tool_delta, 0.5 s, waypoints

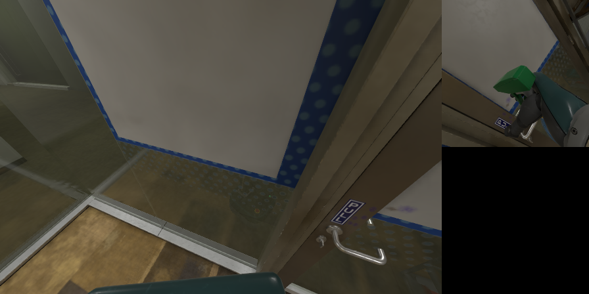R 471 301 -15, -16 13 98, 99 0 16, 57, tips 5 -13 120, 21 60 125, 4 59 125, -9 19 69, -20 23 88. Base. Head 86 39. Camera 884, 0 63 78, 100 0 0

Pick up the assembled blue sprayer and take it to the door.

R501500500500499500499t500500500i500501500m500500500r500501494l502499498 B498504505
